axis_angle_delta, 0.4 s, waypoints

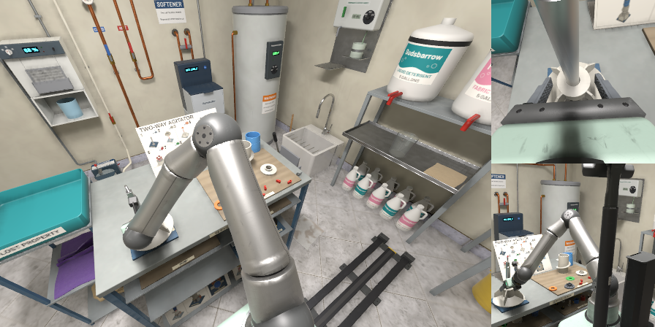R 568 198 101, 77 0 -64, 0 -100 0, 84. Base. Camera 5 105 736, 64 -41 -65, -54 -84 0

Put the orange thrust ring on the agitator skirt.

position: -4.3 -4.3 4.7; rotation: 0.01 0.06 -1.00 7.7
